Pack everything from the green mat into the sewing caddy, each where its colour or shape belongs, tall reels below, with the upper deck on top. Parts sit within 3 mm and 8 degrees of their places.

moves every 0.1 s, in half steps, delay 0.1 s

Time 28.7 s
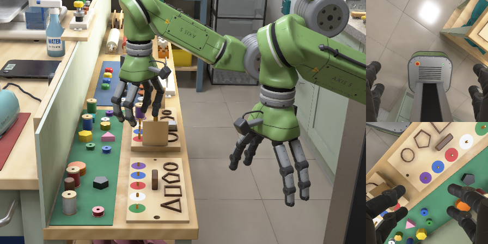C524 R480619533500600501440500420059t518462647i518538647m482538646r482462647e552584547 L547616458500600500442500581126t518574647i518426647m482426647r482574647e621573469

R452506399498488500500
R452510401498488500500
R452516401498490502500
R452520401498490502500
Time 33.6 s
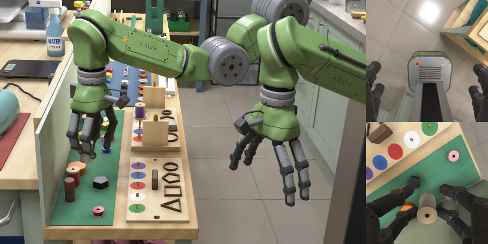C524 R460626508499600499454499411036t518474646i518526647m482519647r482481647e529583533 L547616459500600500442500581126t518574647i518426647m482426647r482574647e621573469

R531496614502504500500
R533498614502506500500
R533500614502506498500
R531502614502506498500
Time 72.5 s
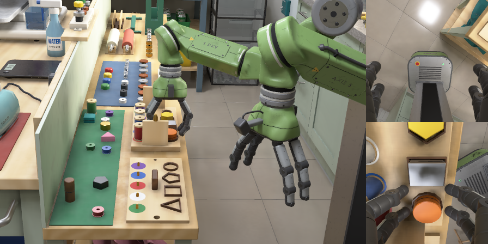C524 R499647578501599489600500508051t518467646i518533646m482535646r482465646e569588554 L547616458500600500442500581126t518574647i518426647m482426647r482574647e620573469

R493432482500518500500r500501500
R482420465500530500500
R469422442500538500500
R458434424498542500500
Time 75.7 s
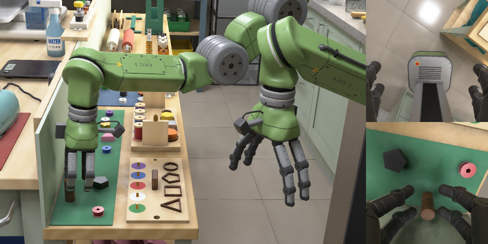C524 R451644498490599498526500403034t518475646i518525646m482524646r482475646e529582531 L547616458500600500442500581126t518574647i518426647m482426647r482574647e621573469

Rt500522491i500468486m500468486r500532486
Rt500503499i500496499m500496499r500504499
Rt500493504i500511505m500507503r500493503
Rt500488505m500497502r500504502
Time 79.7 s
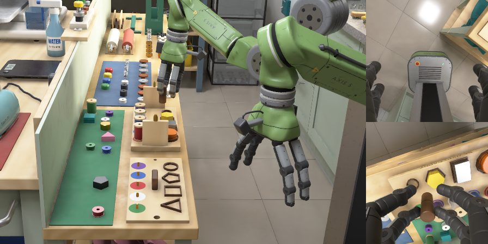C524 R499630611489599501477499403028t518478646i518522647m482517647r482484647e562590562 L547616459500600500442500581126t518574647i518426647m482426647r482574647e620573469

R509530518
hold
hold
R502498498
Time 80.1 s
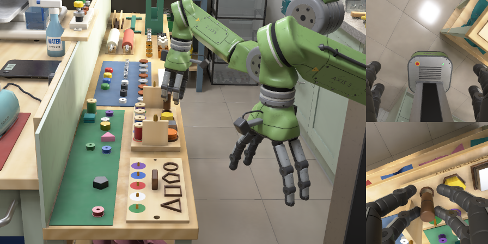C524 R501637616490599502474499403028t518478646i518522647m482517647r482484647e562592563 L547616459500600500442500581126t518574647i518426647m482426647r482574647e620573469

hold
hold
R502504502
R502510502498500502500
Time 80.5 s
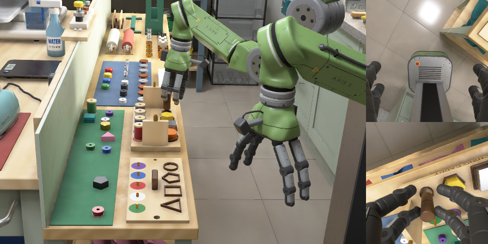C524 R501637616489599502474500403028t518478646i518522647m482517647r482484647e562592563 L547616459500600500442500581126t518574647i518426647m482426647r482574647e620573469

R504514502
R504514500
R502510500
R502508498
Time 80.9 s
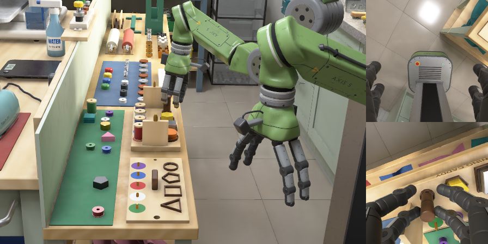C524 R501640617489599501474498403028t518478646i518522647m482517647r482484647e563593563 L547616459500600500442500581126t518574647i518426647m482426647r482574647e620573469

hold
hold
hold
hold
Rm500506500r500492500
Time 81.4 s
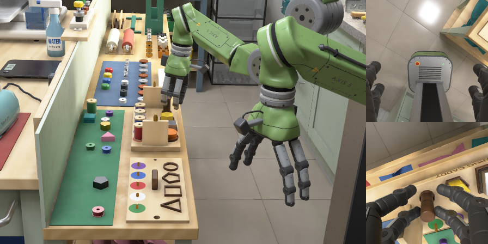C524 R501641616489599502474499403028t518478646i518522647m482517647r482484646e563593563 L547616459500600500442500581126t518574647i518426647m482426647r482574647e620573469

Rm500511500r500490500
Rr500490499
Rm500506500r500494500
Rm500499500r500500501
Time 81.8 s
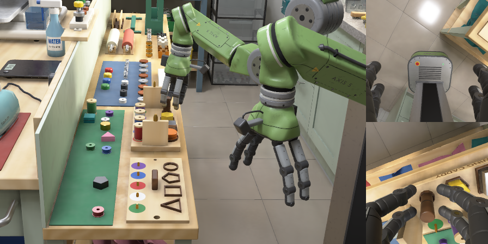C524 R501641616489599502474499403028t518478646i518522647m482526647r482475646e563593563 L547616459500600500442500581126t518574647i518426647m482426647r482574647e620573469

Rm500497500r500502501
Rm500496500r500503500
hold
hold
R502476500t500496500i500504500m500503500r500498500
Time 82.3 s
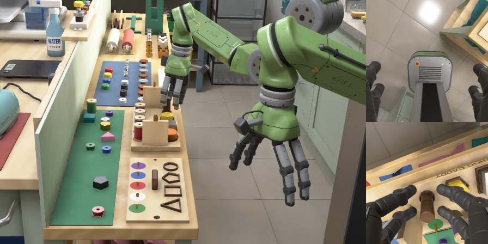C524 R501641616489599502474499403028t518478646i518522647m482523647r482476647e563593563 L547616459500600500442500581126t518574647i518426647m482426647r482574647e620573469

R502452500
R496424500
R482412501
R446428503r500499500
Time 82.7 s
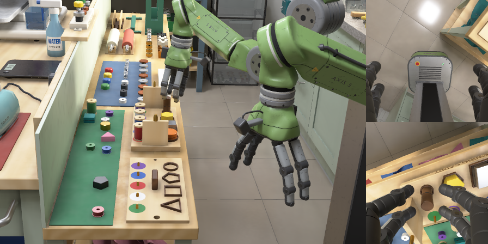C524 R501633616489599502474499403035t518474647i518525647m482526647r482475647e562591564 L547616459500600500442500581126t518574647i518426647m482426647r482574647e620573469

R414456503
R394480504
R388492505
R388502505
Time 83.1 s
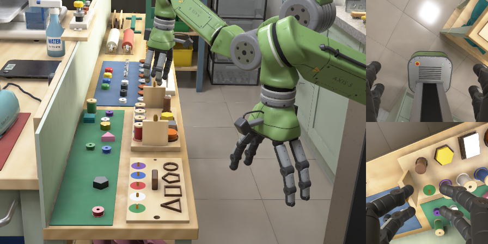C524 R486622617489599502474499403036t518474647i518526647m482526647r482474647e550585571 L547616459500600500442500581126t518574647i518426647m482426647r482574647e620573469

R390508502
R392518502502500502500
R396528504
R404544504502500502500
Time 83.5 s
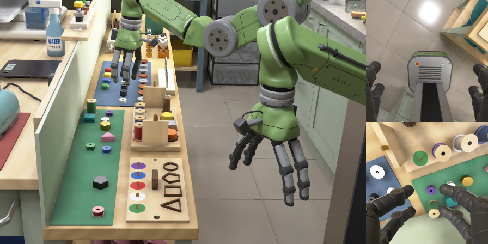C524 R462624618490599502474499403036t518474647i518526647m482526647r482474647e533579577 L547616459500600500442500581126t518574647i518426647m482426647r482574647e620573469

R418554503
R446558501
R472552502
R494532500
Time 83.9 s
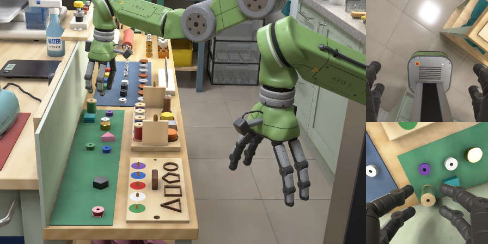C524 R445634619491600502474500403036t518474647i518526647m482526647r482474647e520571581 L547616459500600500442500581126t518574647i518426647m482426647r482574647e621573469

R502510500
hold
hold
R502512500
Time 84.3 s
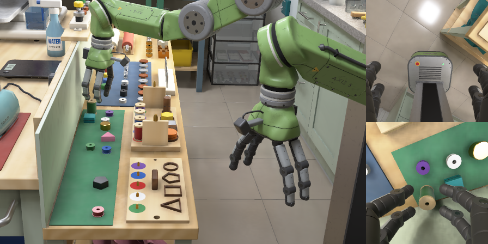C524 R444639619490599502474500403036t518474647i518526647m482526647r482474647e519571581 L547616459500600500442500581126t518574647i518426647m482426647r482574647e621573469

R500524500
R502530500
R502526500
R504518500
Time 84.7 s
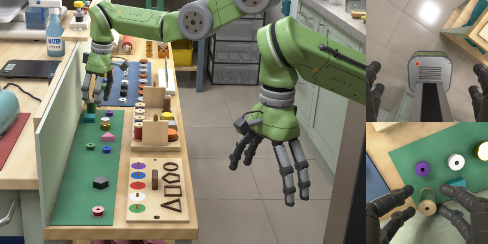C524 R444643619490599502474500403036t518474647i518526647m482526647r482474647e518570581 L547616459500600500442500581126t518574647i518426647m482426647r482574647e621573469

R504510500
hold
hold
hold
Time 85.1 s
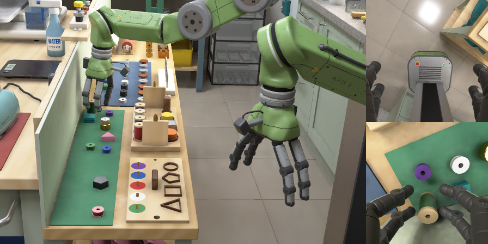C524 R444646619489599502474500403036t518474647i518526647m482526647r482474647e518570582 L547616459500600500442500581126t518574647i518426647m482426647r482574647e621573469

hold
hold
R502496498
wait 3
Rm500492500r500510500
R504498500
hold
Rm500495499r500505499
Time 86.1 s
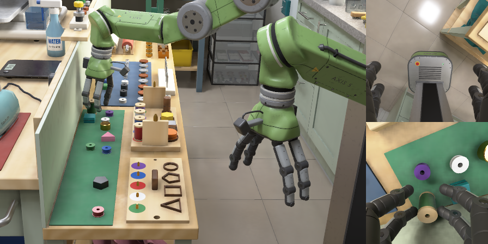C524 R444646619489599502474500403036t518474647i518526647m482522647r482480647e518570582 L547616459500600500442500581126t518574647i518426647m482426647r482574647e621573469

Rm500492499r500508499
Rm500490498r500511498
Rm500487496r500513497
Rm500485495r500515495
Rm500484494r500517494
Rm500483494
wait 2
R506480498500512500500
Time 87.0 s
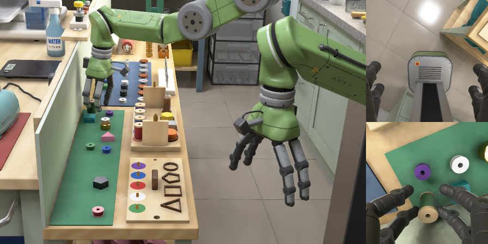C524 R444646619489599502474500403036t518474647i518526647m482520647r482482648e518570582 L547616459500600500442500581126t518574647i518426647m482426647r482574647e621573469

R512462497500526500500
R522452495500540500500
R536456494500548500500
R548464491500552500500
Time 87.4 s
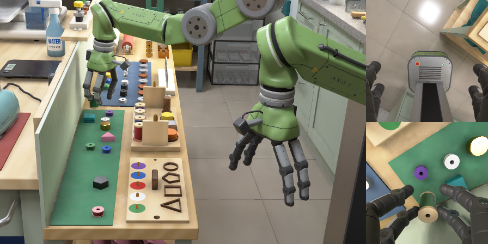C524 R447639619490599505455500411036t518474647i518526647m482520647r482482648e521573580 L547616459500600500442500581126t518574647i518426647m482426647r482574647e621573469

R554472491500554500500
R556480491498554498500
R558484491498554498500
R558488491500554500500
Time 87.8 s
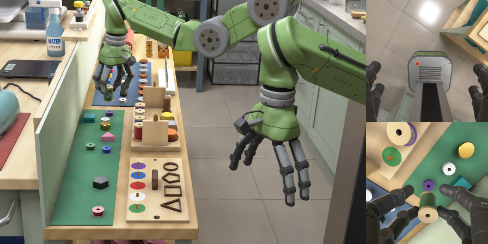C524 R457634617492599508425499433036t518474647i518526647m482520647r482482648e529580576 L547616458500600500442500581126t518574647i518426647m482426647r482574647e621573469

R560492491500554500500
R560496493500554500500
R560500493498552498500
R556506491498550498500
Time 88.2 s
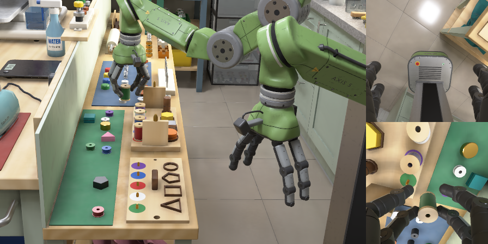C524 R469633615495599510406499466036t518474647i518526647m482520647r482482648e537585572 L547616459500600500442500581126t518574647i518426647m482426647r482574647e620573469

R546508491500546500500
R530508494500528500500
R512502499500510498500
R504500500
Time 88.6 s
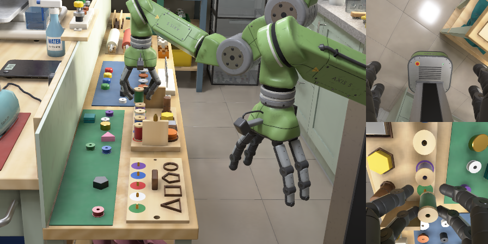C524 R476634614498599511400499491036t518474647i518526647m482520647r482482648e543589569 L547616459500600500442500581126t518574647i518426647m482426647r482574647e620573469

hold
hold
hold
R506502500500500498500
R508508502
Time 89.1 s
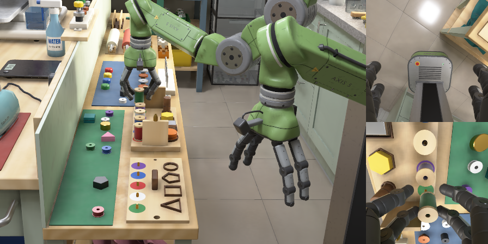C524 R476634614499599510400500491036t518474647i518526647m482520647r482482648e543588570 L547616459500600500442500581126t518574647i518426647m482426647r482574647e620573469

R508514502500500498500
R504514500
R502518500
R502524500
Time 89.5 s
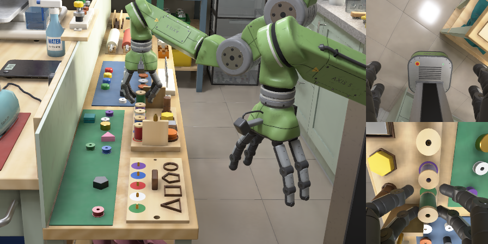C524 R477637614500599510400501492036t518474647i518526647m482520647r482482648e543589569 L547616459500600500442500581126t518574647i518426647m482426647r482574647e620573469

R504522500
R502514500
R502506500
hold
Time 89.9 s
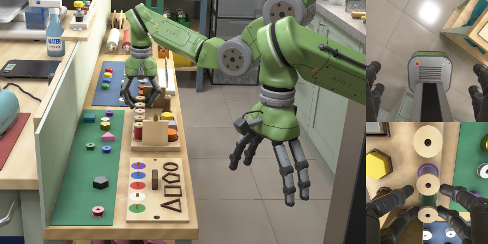C524 R477642614500599510400501491036t518474647i518526647m482520647r482482648e544590569 L547616459500600500442500581126t518574647i518426647m482426647r482574647e620573469

hold
Rm500508500r500492500
Rm500511500r500489500
Rm500511499r500489499
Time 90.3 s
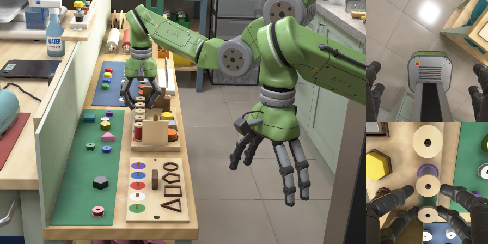C524 R477642614500599510400501491036t518474647i518526647m482521647r482481648e544590569 L547616459500600500442500581126t518574647i518426647m482426647r482574647e620573469

Rm500508500
Rm500501500r500499500
Rm500497500r500502500
Rr500503500
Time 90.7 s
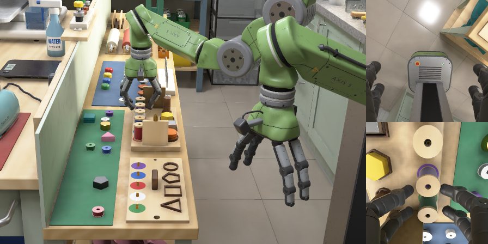C524 R477642614500599510400501491036t518474647i518526647m482531647r482471647e544590569 L547616459500600500442500581126t518574647i518426647m482426647r482574647e620573469

hold
hold
R502476500m500498499
R502454494
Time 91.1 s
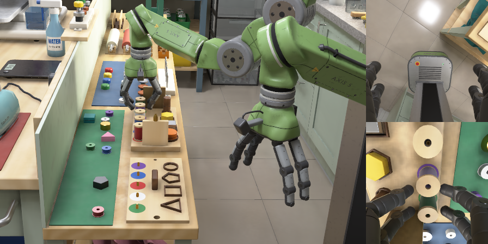C524 R477642614500599510400501491036t518474647i518526647m482528647r482473647e544590569 L547616459500600500442500581126t518574647i518426647m482426647r482574647e620573469

R490440469m500498500
R482440437498502500500
R485450409496502500500
R496466394
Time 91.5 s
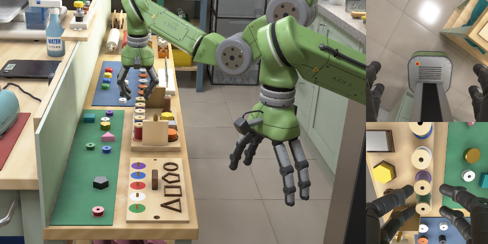C524 R475630606500600510400500492036t518474647i518526647m482526647r482473647e542588568 L547616459500600500442500581126t518574647i518426647m482426647r482574647e620573469

R505480387496500498500
R509484385496500498500
R513488385496500500500
R515494385496500500500
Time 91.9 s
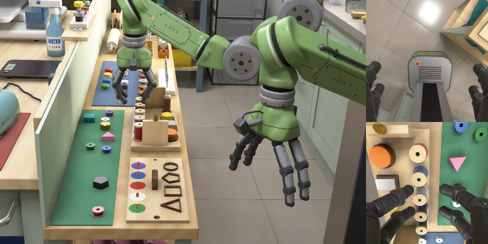C524 R475626583500600508400501492036t518474647i518526647m482526647r482473647e545589560 L547616458500600500442500581126t518574647i518426647m482426647r482574647e620573469

R517498385494502500500
R519498387
R521502387
R523506386496500498500
